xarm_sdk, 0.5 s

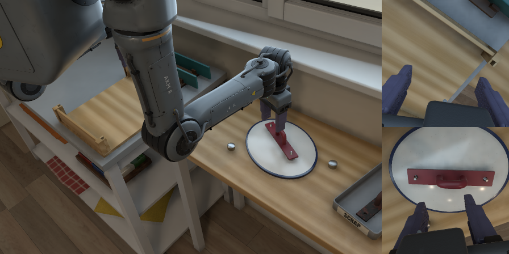R 371 -381 894, 1 0 -100, -63 -78 0, 54. L 454 92 982, 0 0 -100, 0 -100 0, 94. Base. Camera -420 -546 1643, 64 36 -68, 37 -92 -14
right.set_servo_cartesian([371.1, -380.7, 893.7, -179.8, -0.5, -39.1])
right.set_gripper_position(491)
left.set_servo_cartesian([453.9, 92.2, 981.7, 180.0, 0.0, 0.0])
left.set_gripper_position(850)
base.move(0.0, 0.0, 0.0)

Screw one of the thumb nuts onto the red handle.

right.set_servo_cartesian([347.2, -290.9, 895.9, -179.9, 0.2, 8.0])
right.set_gripper_position(359)
left.set_servo_cartesian([453.7, 92.3, 981.6, 180.0, 0.0, 0.0])
base.move(-0.1, -0.2, 0.0)
